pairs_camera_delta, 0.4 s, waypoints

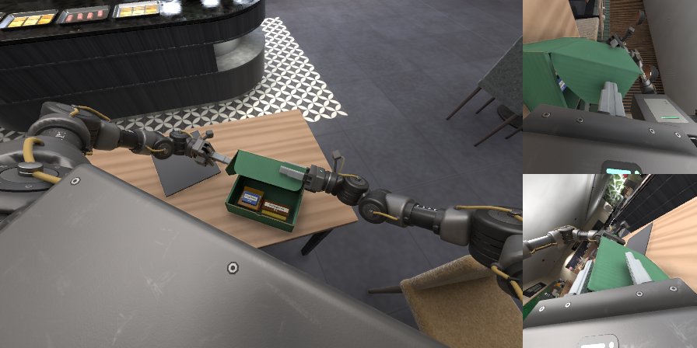R 77 -21 643, -93 -32 19, 29 -27 92, 55. L -108 -41 696, 91 34 -21, -8 -36 -93, 0. Base. Head 26 58. Camera 748, 0 -53 -85

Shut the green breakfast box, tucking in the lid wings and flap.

R: position x=-8 y=+23 z=+0 rotation rx=+9.4 ry=+4.0 rz=-1.9 grip=-1 | L: position x=+8 y=+25 z=+2 rotation rx=+0.2 ry=+0.3 rz=+0.0 | base forward=+0 left=+0 turn_left=+0.0
